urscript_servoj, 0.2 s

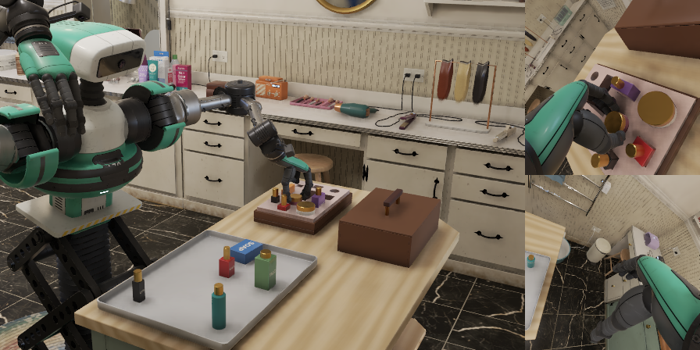R joints 134 62 -71 90 -98 111 -145, 464 -354 429, 0 0 -100, 98 -21 0, 96, tips 15 -12 123, 21 106 124, 4 106 125, -13 107 122, -28 104 102. L joints 124 83 -118 128 56 -101 113, 422 395 66, 0 1 -100, -34 -94 -1, 32, tips 15 -22 124, 24 -68 125, 6 -70 125, -10 -43 56, -22 -42 51. Torso joints 211. Base. Camera 1370 -953 691, -59 74 -32, 78 63 1
servoj([2.3391, 1.0803, -1.2349, 1.5660, -1.7082, 1.9352, -2.5317]) # right
rq_move(0) # right
set_thumb([0.015, -0.012, 0.123]) # right
set_index([0.021, 0.106, 0.124]) # right
set_middle([0.004, 0.106, 0.125]) # right
set_ring([-0.013, 0.107, 0.122]) # right
set_little([-0.028, 0.104, 0.102]) # right
servoj([2.1703, 1.4480, -2.0586, 2.2332, 0.9818, -1.7657, 1.9638]) # left
rq_move(171) # left
set_thumb([0.015, -0.022, 0.124]) # left
set_index([0.024, -0.068, 0.125]) # left
set_middle([0.006, -0.070, 0.125]) # left
set_ring([-0.010, -0.043, 0.056]) # left
set_little([-0.022, -0.042, 0.051]) # left
set_torso([0.211])
set_base([0.000, 0.000, 0.0000])

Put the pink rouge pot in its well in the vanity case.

servoj([2.1664, 1.4461, -2.0594, 2.2343, 0.9801, -1.7632, 1.9692]) # left
rq_move(165) # left
set_index([0.024, -0.070, 0.125]) # left
set_middle([0.006, -0.071, 0.125]) # left
set_ring([-0.011, -0.043, 0.056]) # left
set_little([-0.021, -0.041, 0.051]) # left
set_base([0.000, 0.000, 0.0001])
